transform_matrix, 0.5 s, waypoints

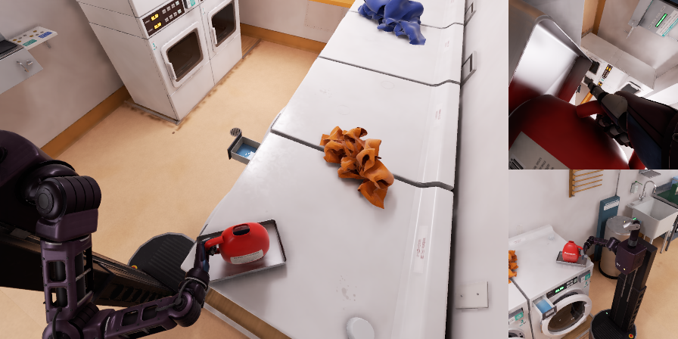R 188 -459 102, 88 -40 -26, 39 92 -7, 0, tips 56 80 67, 19 31 53, 4 30 47, -10 28 44, -23 28 49. Camera 65 -646 805, 48 27 -84, 47 -88 -2
matrix: -0.268 0.394 0.879 0.188 0.043 0.917 -0.397 -0.459 -0.962 -0.069 -0.263 0.102; gripper: 0.000; thumb: 0.056 0.080 0.067; index: 0.019 0.031 0.053; middle: 0.004 0.030 0.047; ring: -0.010 0.028 0.044; little: -0.023 0.028 0.049

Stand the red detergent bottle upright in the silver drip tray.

matrix: -0.259 0.394 0.882 0.188 0.032 0.916 -0.400 -0.459 -0.965 -0.076 -0.249 0.100; thumb: 0.055 0.079 0.067; index: 0.019 0.067 0.087; middle: 0.004 0.076 0.094; ring: -0.011 0.064 0.089; little: -0.026 0.056 0.077
